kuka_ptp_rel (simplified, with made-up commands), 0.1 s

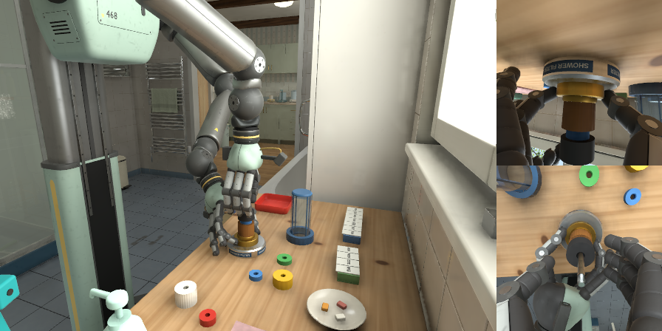R joints 80 16 -116 81 -60 -5 -114, 519 -88 119, 0 0 -100, 0 -100 0, 62, tips 0 -40 145, 23 39 147, 0 39 147, -23 39 146. L joints 43 12 -113 77 25 -46 -17, 511 -88 35, 70 -34 -62, 43 90 0, 52, tips 0 37 144, 23 -78 145, 0 -33 146, -23 -78 145. Torso joints 901. Base. Camera 773 -702 385, -36 90 -25, 93 38 0

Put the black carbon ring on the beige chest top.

R: PTP_REL {A1 -0.60, A2 -0.31, A3 -0.25, A4 -0.81, A5 0.52, A6 -0.12, A7 -0.39}
R: GRIP(43.8)
R: SET_thumb({thumb_x 0.0, thumb_y 3.7, thumb_z 0.0})
R: SET_index({index_x 0.0, index_y -3.8, index_z 0.0})
R: SET_middle({middle_x 0.0, middle_y -3.8, middle_z 0.0})
R: SET_ring({ring_x 0.0, ring_y -3.7, ring_z 0.0})
L: GRIP(37.4)
